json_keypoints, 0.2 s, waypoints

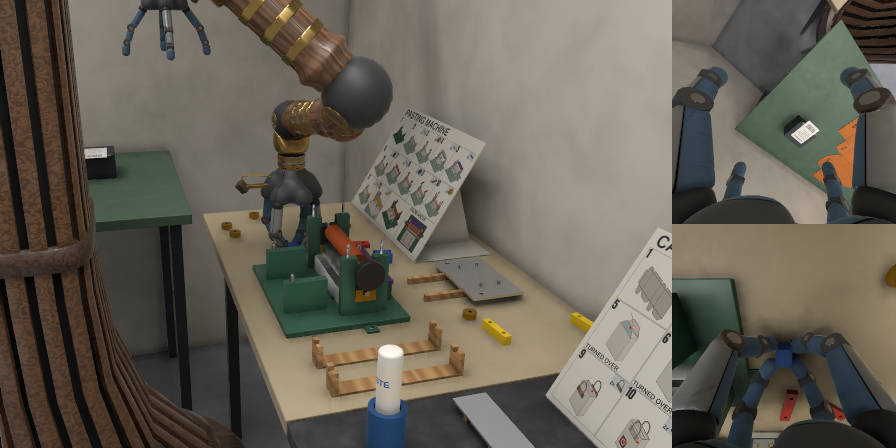R 402 27 25, 1 0 -100, 71 70 0, 31, tips 0 -27 177, 25 2 178, 2 24 177, -26 -2 177. L 204 661 382, 0 0 -100, 0 -100 0, 195, tips 0 110 179, 110 0 179, 0 -110 179, -110 0 179. Base. Camera 51 -1338 605, 30 89 -35, 95 -31 2
{"right": {"points": [401.3, 27.3, 144.6, 384.0, 9.1, 24.5, 420.0, 44.8, 24.6], "thumb": [0.0, -26.7, 177.4], "index": [24.8, 2.4, 177.7], "middle": [2.4, 23.6, 177.3], "ring": [-25.9, -2.5, 177.3]}, "left": {"points": [204.2, 661.3, 502.3, 203.9, 553.3, 382.6, 204.0, 768.7, 382.1], "thumb": [0.0, 109.7, 178.9], "index": [109.7, 0.0, 178.9], "middle": [0.0, -109.8, 178.8], "ring": [-109.8, 0.0, 178.8]}, "base": [0.0, 0.0, 0.000]}

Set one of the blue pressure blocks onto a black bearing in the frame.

{"right": {"points": [400.5, 27.2, 155.0, 388.5, 14.2, 35.0, 413.9, 39.5, 35.0], "thumb": [0.0, -19.9, 174.2], "index": [14.8, -4.6, 173.4], "middle": [-1.8, 15.6, 173.3], "ring": [-16.9, 3.5, 173.3]}, "left": {"points": [204.4, 661.3, 502.2, 204.1, 553.4, 382.4, 204.1, 768.8, 382.0]}, "base": [0.0, 0.1, 0.000]}
